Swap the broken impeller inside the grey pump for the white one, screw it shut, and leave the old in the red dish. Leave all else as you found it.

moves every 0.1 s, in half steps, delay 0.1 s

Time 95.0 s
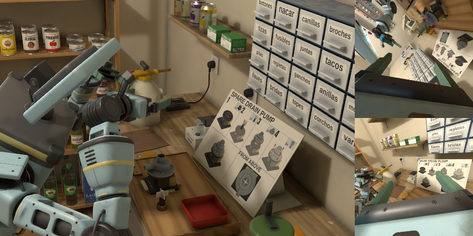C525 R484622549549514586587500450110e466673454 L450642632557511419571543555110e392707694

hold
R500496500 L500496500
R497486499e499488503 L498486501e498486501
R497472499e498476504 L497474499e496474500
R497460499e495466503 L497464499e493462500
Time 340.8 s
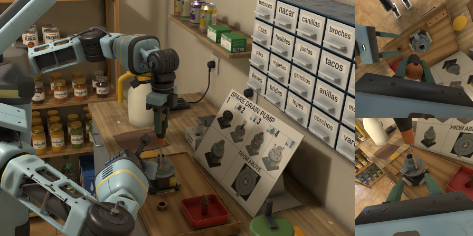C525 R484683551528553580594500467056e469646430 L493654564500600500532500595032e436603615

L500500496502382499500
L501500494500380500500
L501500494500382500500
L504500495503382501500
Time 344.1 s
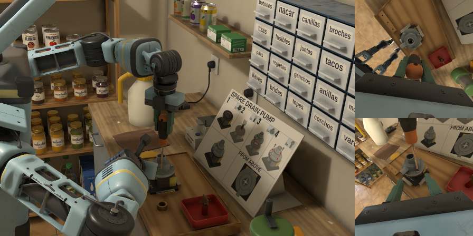C525 R484683551528553580594500467056e469646430 L495655565500600501584501446032e437608614

L502506496497616499500
L501506494498618501500
L501506494500598500500
L501506497498552501500
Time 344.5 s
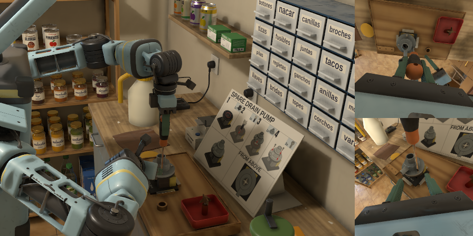C525 R484683551528553580594500467056e469646430 L495655564500600500524500403032e437610613

hold
hold
L500500500
L500494500500494500500
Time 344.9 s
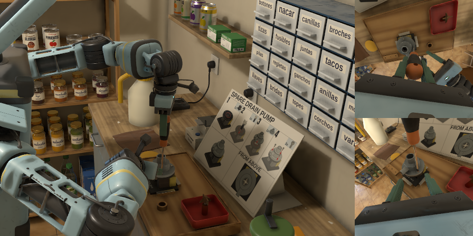C525 R484683551528553580594500467056e469646430 L495655564500600500491500400032e438610613

L501494502500452500500
L500496504500406500500
L499500506500388500500
L498498504500388500500
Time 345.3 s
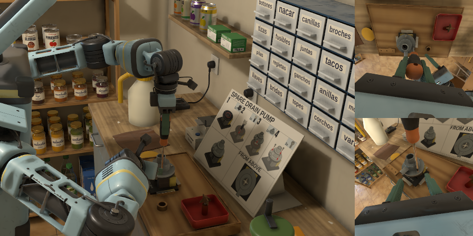C525 R484683551528553580594500467056e469646430 L495654564500600500516500401032e437609613

L498500504500388500500e496486505
L496500505500388500500
L495498503500388500500
L496500500501388502500
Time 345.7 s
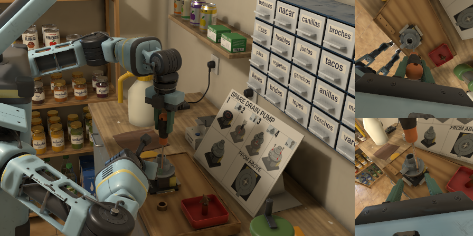C525 R484683551528553580594500467056e469646430 L495654565500600500590500457032e436607614

L496500500501386502500
L494500499502388499500
L494500499502388499500
L496500498500386500500
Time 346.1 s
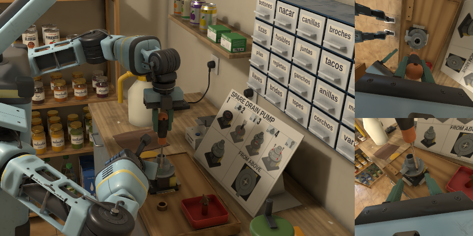C525 R484683551528553580594500467056e469646430 L494654565500600500592500539032e436605615

L498500497500386500500
L498500497501386502500
L497500495501386502500
L498500494500384500500e497480492
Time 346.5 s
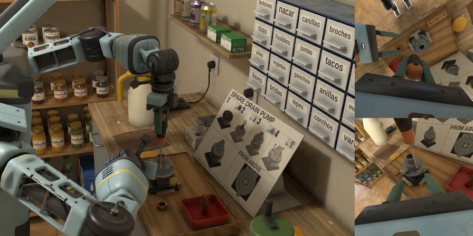C525 R484683551528553580594500467056e469646430 L493654564500600500530500595032e435603615

L501500494502382499500
L502498496503382501500
L501500494501382502500
L504500495500384500500
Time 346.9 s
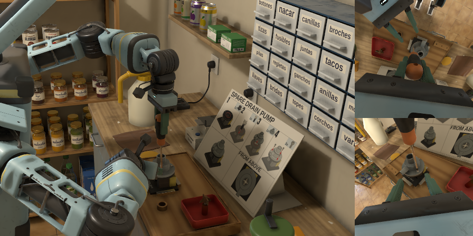C525 R484683551528553580594500467056e469646430 L493654563500600500445500583032e435599613

L505500497502382499500
L506500498502380499500
L504502500500404500500
L502510499500452500500
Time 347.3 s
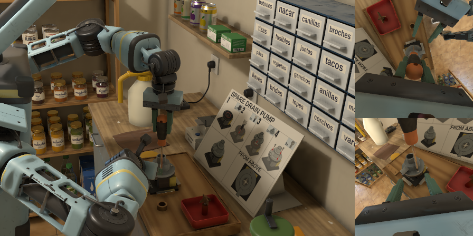C525 R484683551528553580594500467056e469646430 L494654562500600500400500509032e434596610

L500510500500486500500
L500508500
L500508500
hold
